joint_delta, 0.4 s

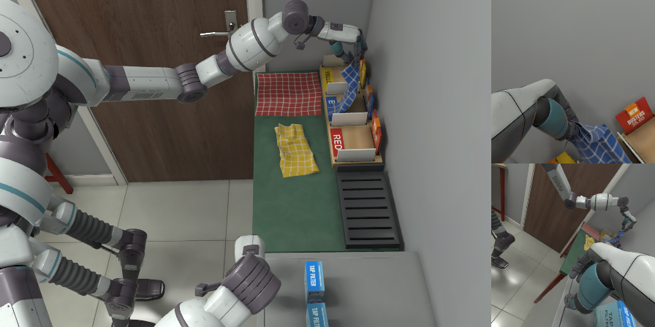R joints 78 59 -40 112 103 -83 -45, 613 -240 190, 1 0 -100, 0 100 0, 36, tips 21 30 153, 30 86 154, 6 86 155. L joints 72 35 -5 83 40 -63 -5, 944 474 241, 42 -2 -91, -90 9 -42, 0, tips 17 -45 154, 26 -61 154, 6 -60 154. Torso joints 424. Base. Camera 689 -648 1125, -8 62 -78, 100 3 -8

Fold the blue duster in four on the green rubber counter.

R500500500500500500500501t500500500i500500500 L501503503511501495505500t507471489i503516493m501507496 B500500500
